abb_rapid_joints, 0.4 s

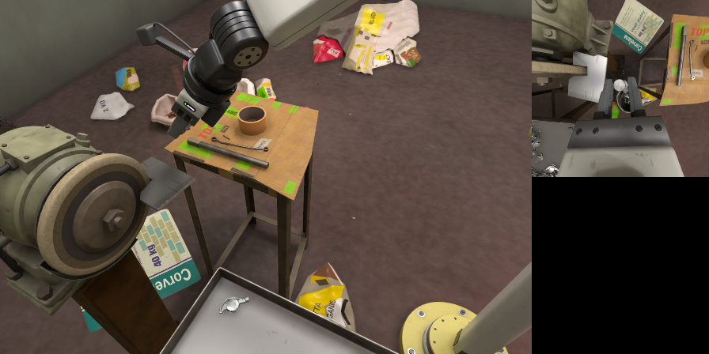R joints -44 49 71 -32 30 -130, 632 428 310, 58 18 -80, 30 -95 0, 21. Camera 260 683 634, 44 -54 -72, -80 -60 -4
MoveAbsJ [-43.7,49.1,70.5,-32.2,30.3,-130.3], vmax, fine, tool0;
g_MoveTo 21.0;

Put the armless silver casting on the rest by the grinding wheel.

MoveAbsJ [-48.5,56.3,62.1,-30.6,31.3,-131.9], vmax, fine, tool0;
g_MoveTo 19.7;
